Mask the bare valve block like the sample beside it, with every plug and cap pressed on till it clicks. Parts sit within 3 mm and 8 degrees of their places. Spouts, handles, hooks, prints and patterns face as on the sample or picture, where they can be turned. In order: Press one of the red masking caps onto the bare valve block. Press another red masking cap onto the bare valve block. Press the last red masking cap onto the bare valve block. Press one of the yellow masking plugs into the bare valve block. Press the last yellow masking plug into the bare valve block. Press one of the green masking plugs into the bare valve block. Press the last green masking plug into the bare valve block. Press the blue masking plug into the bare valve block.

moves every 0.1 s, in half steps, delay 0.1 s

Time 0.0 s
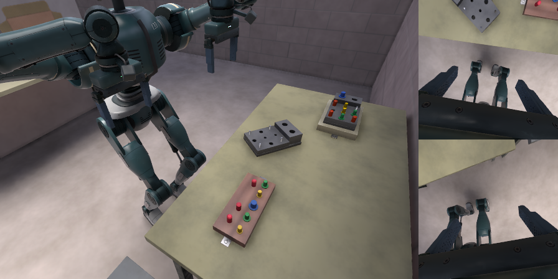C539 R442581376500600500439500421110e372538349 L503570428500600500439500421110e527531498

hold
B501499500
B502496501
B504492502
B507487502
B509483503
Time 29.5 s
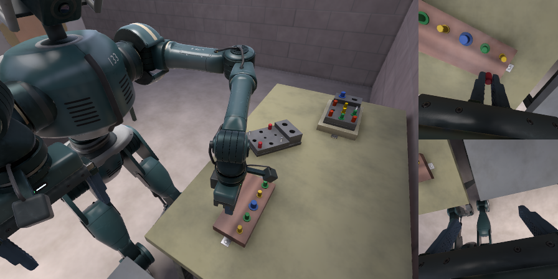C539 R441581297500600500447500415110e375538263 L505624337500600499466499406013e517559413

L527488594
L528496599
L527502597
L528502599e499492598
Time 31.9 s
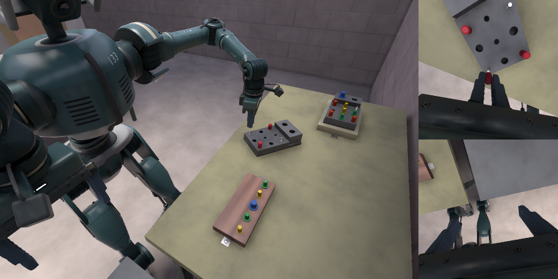C539 R441581297500600500447500415110e375538263 L530628423500600500466500406013e497560490

L500520500
L500518500
L500516500
L500518500
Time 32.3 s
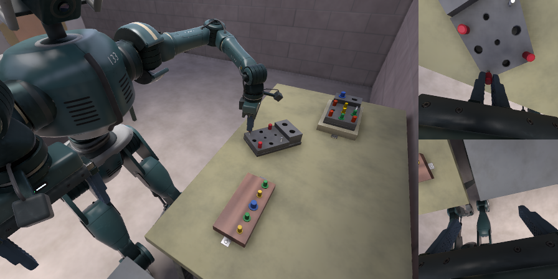C539 R441581297500600500447500415110e375538263 L529632423500600500466500406013e497561489

L500518500
L500518500
L499518503
L499520503
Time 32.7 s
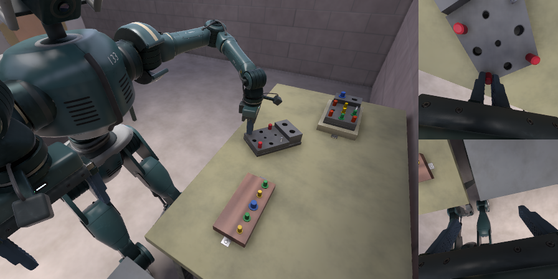C539 R441581297500600500447500415110e375537263 L530636423500600500466500406013e498562489

L498526504e505498497
L498532504
L498534504
hold
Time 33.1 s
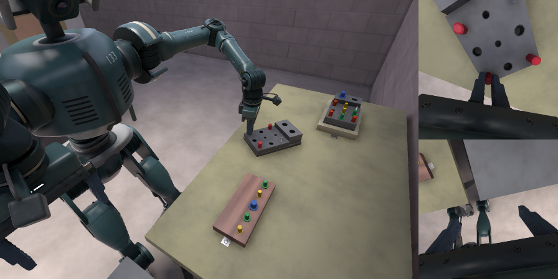C539 R441582297500600500447500415110e375537263 L530636423501600499466500406013e498561489

hold
L498524504
L499512503
L498504501
L500496500
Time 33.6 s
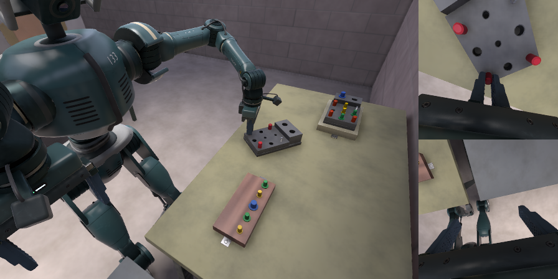C539 R441582297500600500447500415110e375538263 L530636423501600499466500406013e498561489

hold
L500494500
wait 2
L500496500501500502514
L500498500
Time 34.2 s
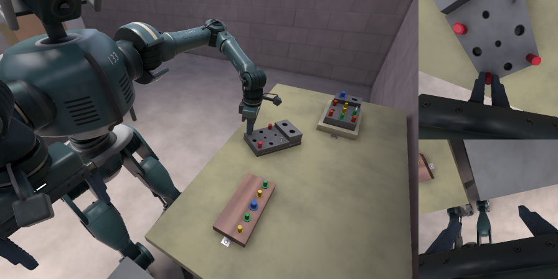C539 R441581297500600500447500415110e375537263 L530636423500600500466500406013e498561489

hold
hold
L498490501
L498472497500500500496
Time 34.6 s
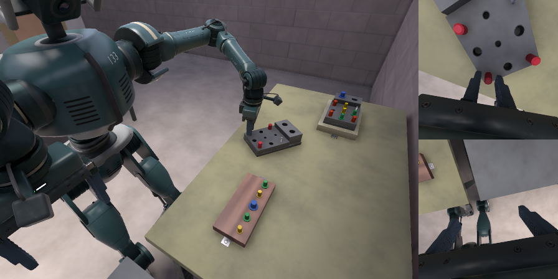C539 R441581297500600500447500415110e375537263 L530635423500600500466500406027e498561489

L499450479
L500438460500502500500
L500456431500504500500
L499486410500506500500e552490433
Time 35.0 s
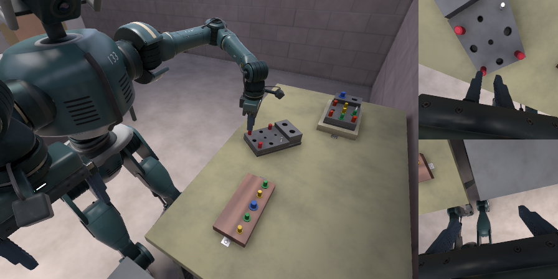C539 R441581297500600500447500415110e375537263 L529624417500600500465500406023e502559484

L496502402500506500500e555490419
L498502401500504500500
L498502401500504500500
L496504402500506500500
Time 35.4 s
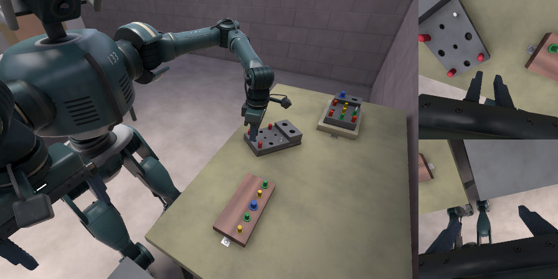C539 R441581297500600500447500415110e375537263 L529624396500600500461500408023e514558465

L496504402497506499500
L497502400497506499500
L498504401500506500500
L498504404500506500500e511498407
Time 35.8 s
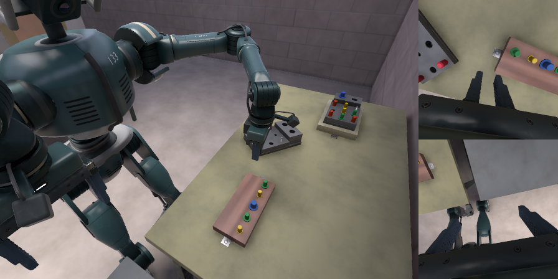C539 R441581297500600500447500415110e375537263 L528625374500600500457500410023e519559444

L497510407
L498518416499504498500
L499528446499504498500
L500528478
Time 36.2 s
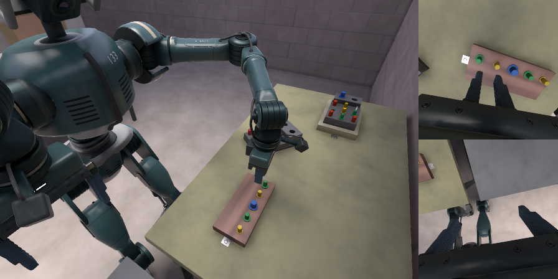C539 R441581297500600500447500415110e375537263 L527627356500600501454500411023e520560429

L501516494
L500504500500502500500
hold
hold
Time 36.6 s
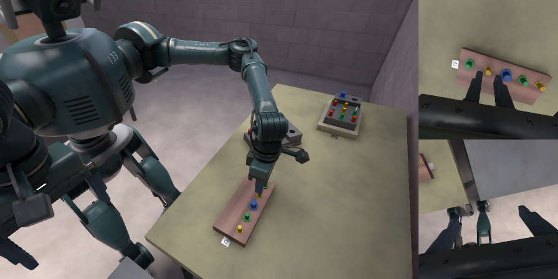C539 R441581297500600500447500415110e375537263 L527631353500600500453500412023e519562426

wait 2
L502510499
L502522499
L500532500
L500532500
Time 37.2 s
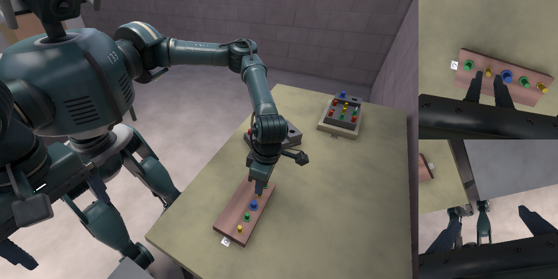C539 R441581297500600500447500415110e375537263 L528634353500600500453500412023e519564425

L500528500
L500518500
L500508500
hold
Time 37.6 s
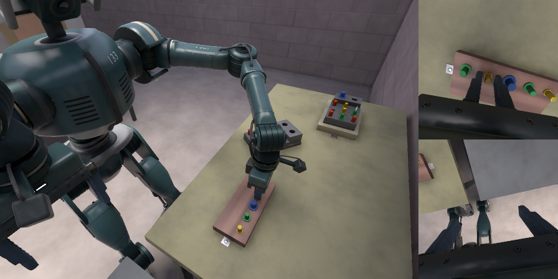C539 R441581297500600500447500415110e375537263 L528639353500600500453500412023e519566425

hold
L500500500500500500477
hold
L500502500
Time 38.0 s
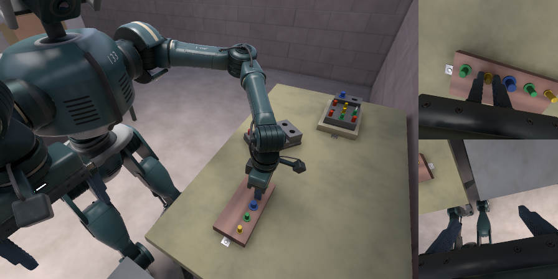C539 R441581297500600500447500415110e375537263 L528639353500600500453500412011e519566425

hold
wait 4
L500486500
L501466502
L503436505500498500500
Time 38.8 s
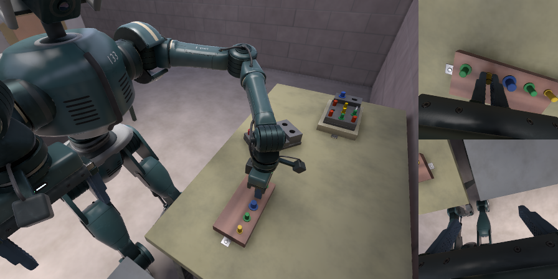C539 R441581297500600500447500415110e375537263 L528637353500600500453500412010e519564426

L507416515
L518432546500496500500
L529462579500494500500
L537486595500494500500
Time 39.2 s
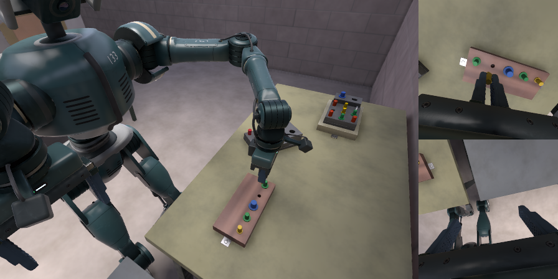C539 R441581297500600500447500415110e375537263 L530623358500600500454500411010e520559432

L540496598501496502500
L538500599501496502500e487494582
L537500602500494500500
L538500599500494500500
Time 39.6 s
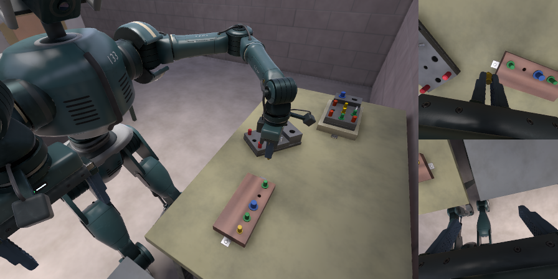C539 R441581297500600500447500415110e375537263 L539621382500600500459500409010e517557456

L538502599500494500500
L538500599502494499500
L538500599503494501500
L537504598501494502500
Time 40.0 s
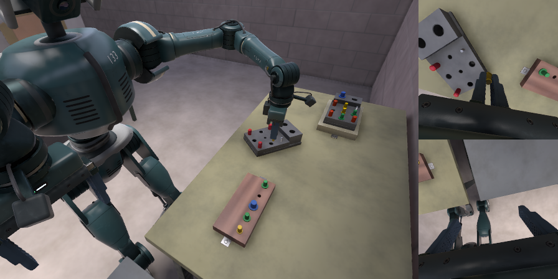C539 R441581297500600500447500415110e375537263 L548621404500600500463500407010e511558471

L534510590500496500500
L523516561
L510520530502498499500
L505514511
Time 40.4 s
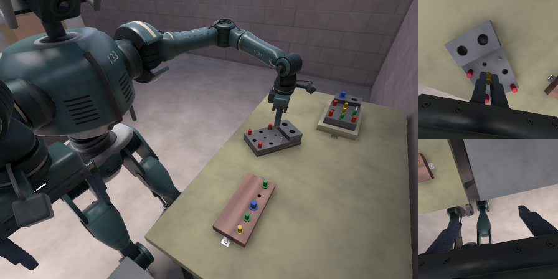C539 R441581297500600500447500415110e375537263 L554624420500600500465500406010e507559478

L502506503
hold
hold
L500512500
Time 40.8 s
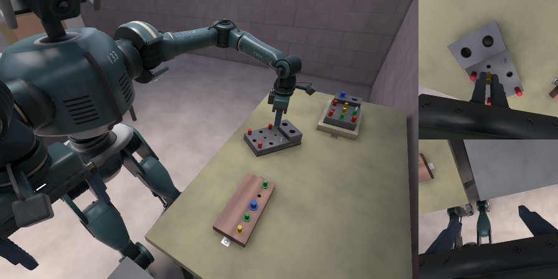C539 R441581297500600500447500415110e375537263 L554625421500600500466500406010e507559478

L502526499
L503532501
L500532500
L498528501
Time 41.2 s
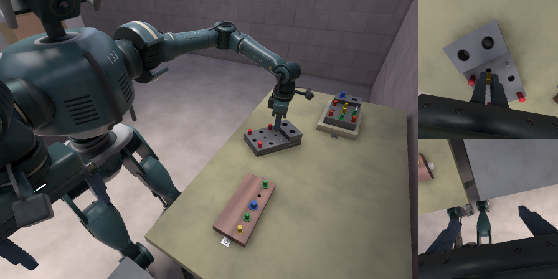C539 R441581297500600500447500415110e375537263 L554632421500600500466500406010e507561477

L500520500
L500518500
L500518500
L501520502
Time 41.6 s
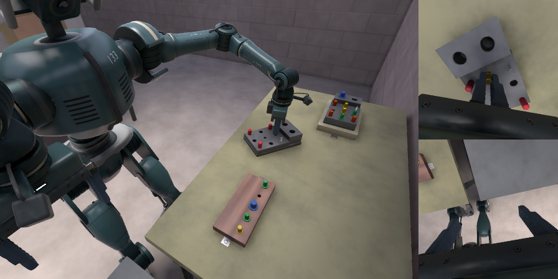C539 R441581297500600500447500415110e375537263 L555636421500600500466500406010e507562477

L499520503e504500495
L499526503e504498495
L498534504
L499540506
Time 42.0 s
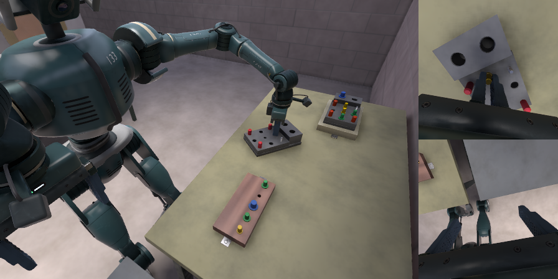C539 R441581297500600500447500415110e375538263 L555637421501600500466500406010e508562476

L497548507
L497550507
hold
hold
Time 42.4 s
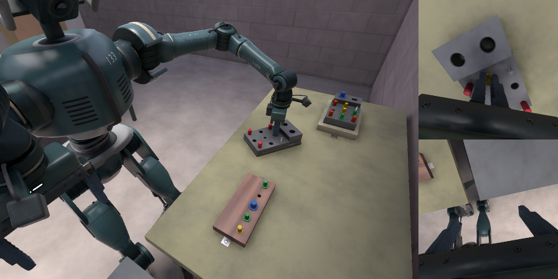C539 R440581297500600500447500415110e375538263 L555637421502600499466500406010e508562476

L499530506
L498516504
L499504503
L498496501
L500494500
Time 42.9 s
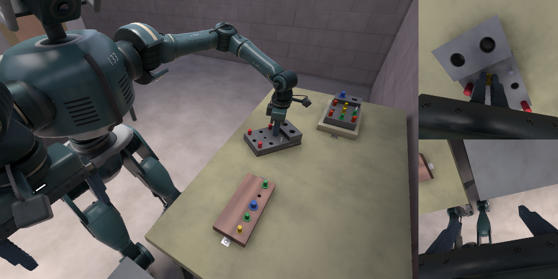C539 R441582297500600500447500415110e375538263 L555637421501600499466500406010e507562477

hold
hold
hold
L500494500501500502512
L500496500
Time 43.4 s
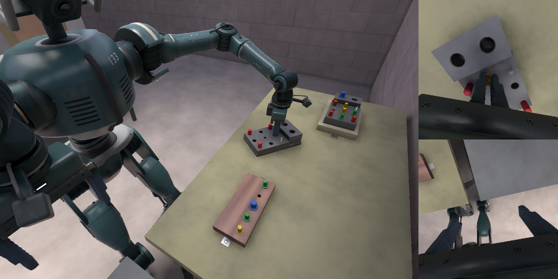C539 R441581297500600500447500415110e375538263 L555637421501600499466500406010e508562477

L498500501
L498502501
L498488501
L498470497500500500504
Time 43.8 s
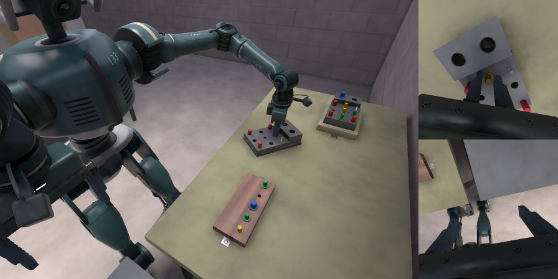C539 R441581297500600500447500415110e375538263 L555636421500600500466500406022e508562477

L489448476
L479438449
L467458424
L459486407
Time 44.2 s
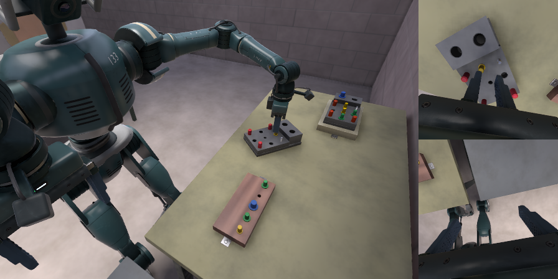C539 R441581297500600500447500415110e375538263 L551625414500600500466500406026e510559473

L455500401
L455502401e529492434
L454502399
L455502401
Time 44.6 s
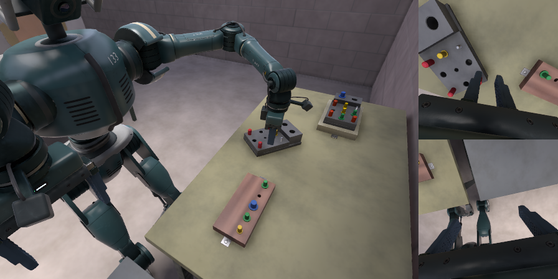C539 R441581297500600500447500415110e375537263 L541625392500600500466500406026e516558459

L455502401
L455500398
L454500399
L455500401
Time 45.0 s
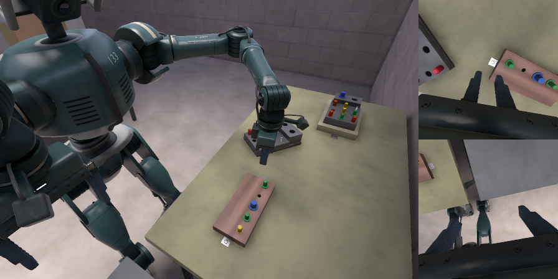C539 R441581297500600500447500415110e375537263 L531625369500600501466501406026e520559440

L455500401e499496406
L454502399
L455500398
L455502401
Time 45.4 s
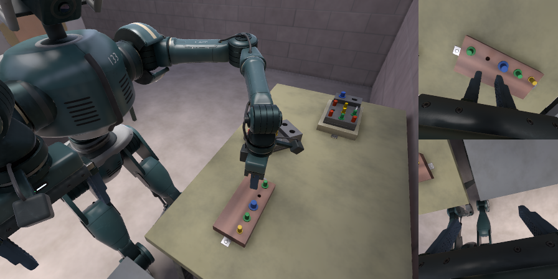C539 R441581297500600500447500415110e375538263 L521625347500600501466501406026e518559418

L457508404
L459516410
L472524442
L488528474
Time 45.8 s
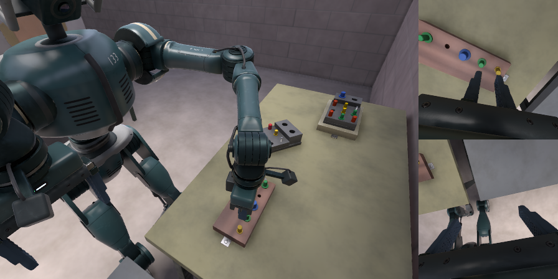C539 R441581297500600500447500415110e375538263 L512627329499600501466501406026e513561403

L498518494
L500506500
hold
hold
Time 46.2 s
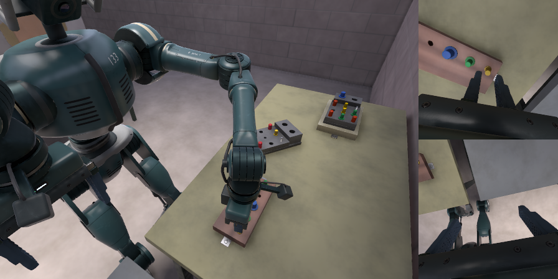C539 R441581297500600500447500415110e375538263 L511631325500600500466500406026e511564399

hold
hold
L500510500
L500522500
L500530500
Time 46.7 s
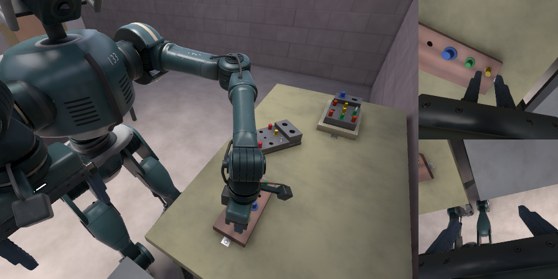C539 R441581297500600500447500415110e375538263 L511633326500600500466500406026e511565399

L500532500
L498528501
L500518500499500498500
hold
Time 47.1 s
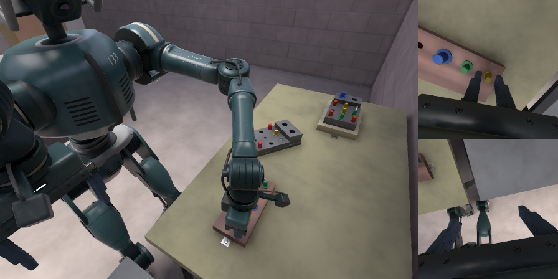C539 R441581297500600500447500415110e375538263 L511639325500600500466500406026e511568399

L501502502
hold
L500502500500500500474
hold
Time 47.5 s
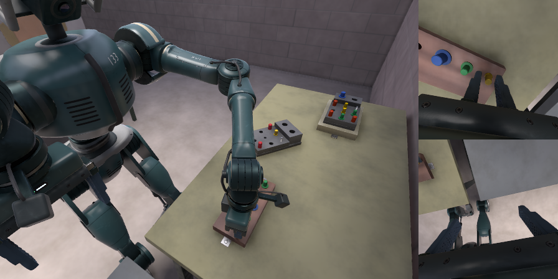C539 R441581297500600500447500415110e375538263 L511639326500600500466500406022e511568399

hold
hold
hold
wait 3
L500484500
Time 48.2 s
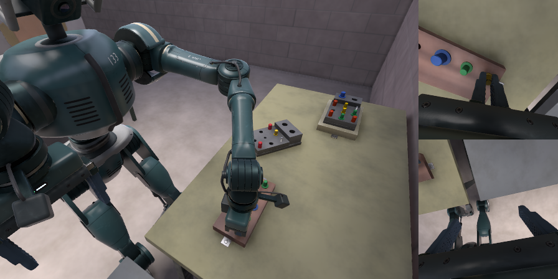C539 R441581297500600500447500415110e375538263 L511639326500600500466500406010e511568399

L501466502
L502436506
L506418517
L517434549
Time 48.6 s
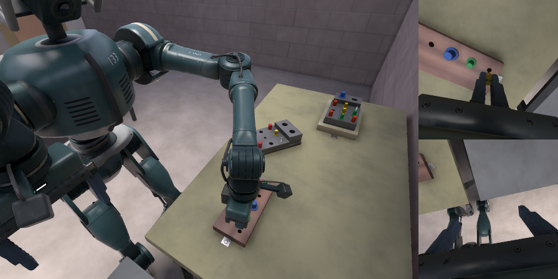C539 R441581297500600500447500415110e375538263 L511626327501600500466500406010e513561402

L530464580501500502500
L535486594
L535496599
L536500600
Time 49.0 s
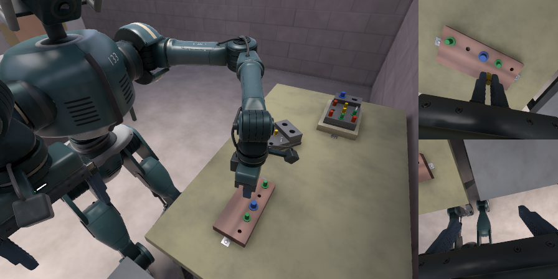C539 R441581297500600500447500415110e375538263 L518621347500600500466500406010e519558422

L537502602e508490597
L536502600
L535500599
L536500600
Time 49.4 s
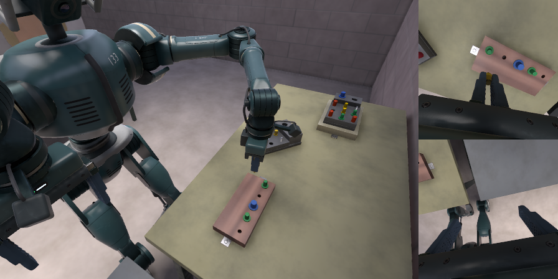C539 R441581297500600500447500415110e375538263 L527622369500600500466500406010e519557444

L536500600
L535500599
L536500600
L537500602
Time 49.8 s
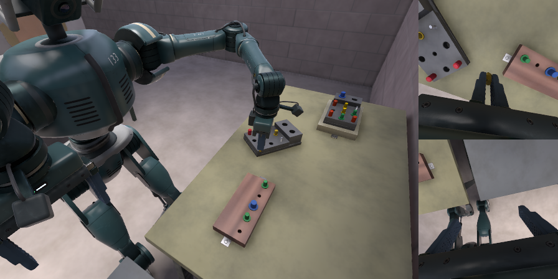C539 R441581297500600500447500415110e375538263 L535622392500600499466500406010e514558464

L535502601
L533504600e462498567
L532508591
L523516561
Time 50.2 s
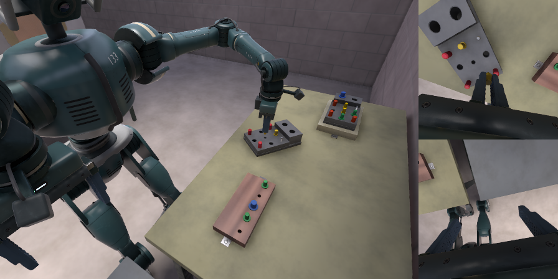C539 R441581297500600500447500415110e375537263 L542622413500600499466499406010e506558479

L512520533
L506514513
hold
hold
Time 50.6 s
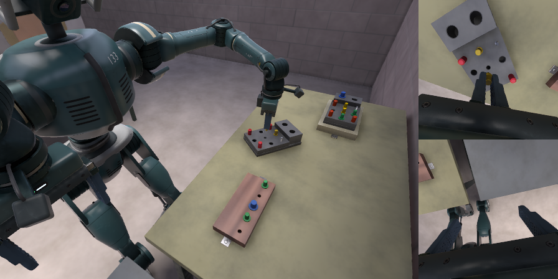C539 R441581297500600500447500415110e375537263 L544625417500600500466500406010e505559481

hold
L499512498
L499526498
L498534501
L498534501
